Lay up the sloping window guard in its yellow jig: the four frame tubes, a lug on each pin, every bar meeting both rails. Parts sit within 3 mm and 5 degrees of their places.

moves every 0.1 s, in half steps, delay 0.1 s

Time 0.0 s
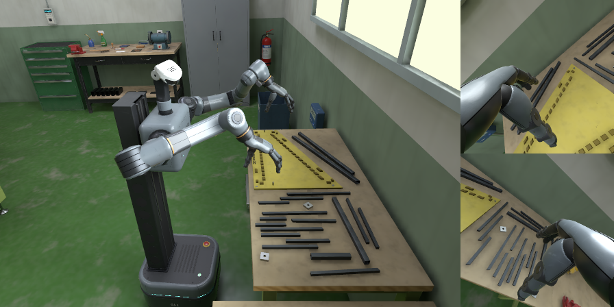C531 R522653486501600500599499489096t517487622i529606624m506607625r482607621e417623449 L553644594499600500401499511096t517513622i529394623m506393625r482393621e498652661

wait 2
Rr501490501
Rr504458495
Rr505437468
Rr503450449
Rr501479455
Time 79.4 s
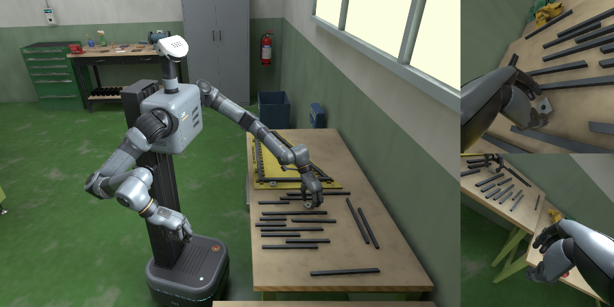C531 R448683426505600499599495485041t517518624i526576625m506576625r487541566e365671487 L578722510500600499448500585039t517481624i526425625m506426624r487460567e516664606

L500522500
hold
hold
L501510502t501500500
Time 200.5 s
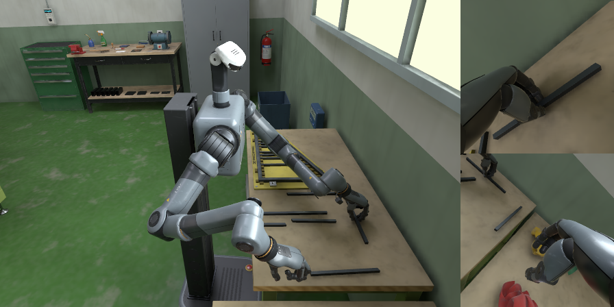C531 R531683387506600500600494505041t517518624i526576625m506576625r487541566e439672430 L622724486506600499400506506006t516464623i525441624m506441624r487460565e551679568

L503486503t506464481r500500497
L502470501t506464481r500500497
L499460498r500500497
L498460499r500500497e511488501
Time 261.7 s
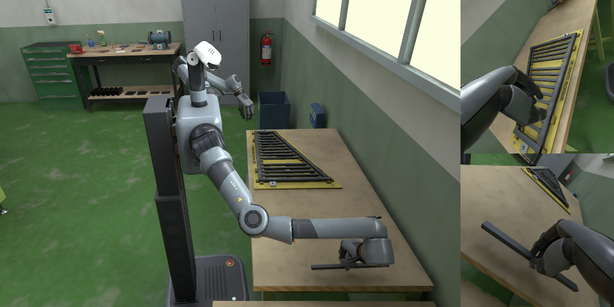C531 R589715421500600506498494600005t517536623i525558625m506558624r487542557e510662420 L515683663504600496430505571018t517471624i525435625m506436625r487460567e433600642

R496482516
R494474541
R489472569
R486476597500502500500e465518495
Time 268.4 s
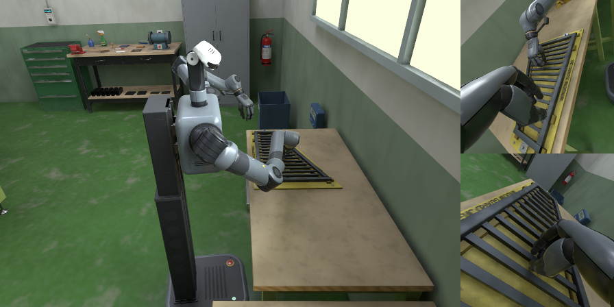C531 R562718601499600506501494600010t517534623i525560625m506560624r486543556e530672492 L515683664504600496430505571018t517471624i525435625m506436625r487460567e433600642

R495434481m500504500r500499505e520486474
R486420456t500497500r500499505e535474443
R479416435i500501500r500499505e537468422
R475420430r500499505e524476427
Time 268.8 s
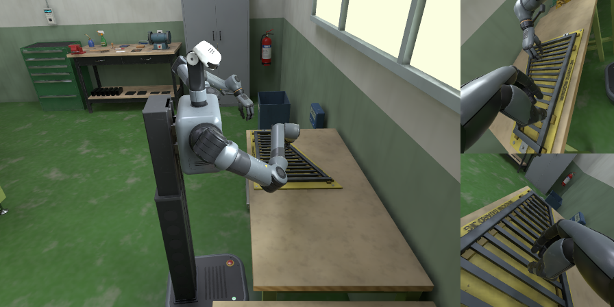C531 R560703594500600507501493600018t517529623i525564625m506564625r487542561e536668481 L515683664504600496430505571018t517471624i525435625m506436625r487460567e433600642

R477428436r500499505
R485446458
R493464481
R499482496
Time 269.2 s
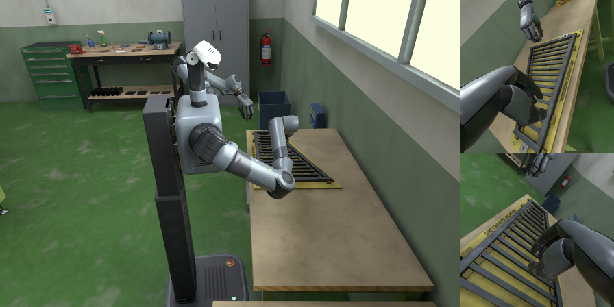C531 R556689583500600507501493600019t517529623i525564625m506564625r487540566e538666472 L515683663504600496430505571018t517471624i525435625m506436625r487460567e434600642

hold
R500500500
hold
hold
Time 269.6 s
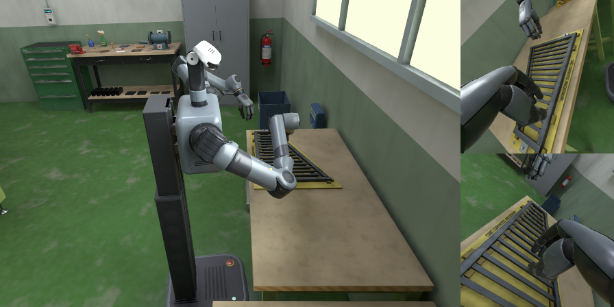C531 R556688583499600507501493600019t517529623i525564625m506564625r487540567e538665472 L515683663504600496430505571018t517471624i525435625m506436625r487460567e434600642

hold
hold
R501500502
hold
hold
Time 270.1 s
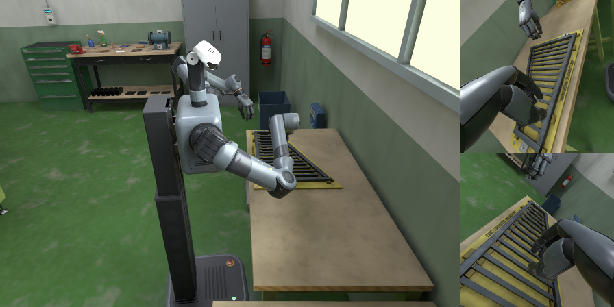C531 R556688583499600507501493600019t517529623i525564625m506564625r487540567e538665472 L515683664504600496430505571018t517471624i525435625m506436625r487460567e433600642

hold
hold
hold
hold
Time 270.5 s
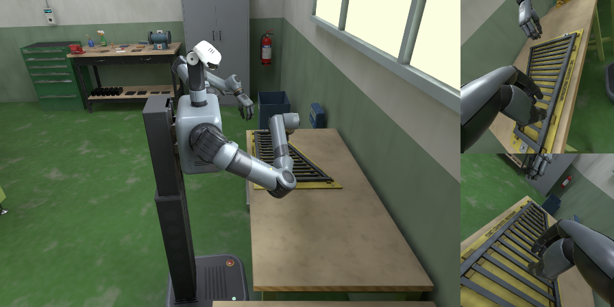C531 R556688583499600507501493600019t517529623i525564625m506564625r487540567e538665472 L515683664504600496430505571018t517471624i525435625m506436625r487460567e433600642

hold
hold
hold
hold
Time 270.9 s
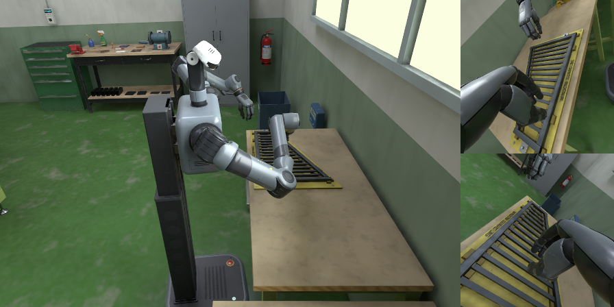C531 R556688583499600507501493600019t517529623i525564625m506564625r487540567e538665472 L515683664504600496430505571018t517471624i525435625m506436625r487460567e433600642

done
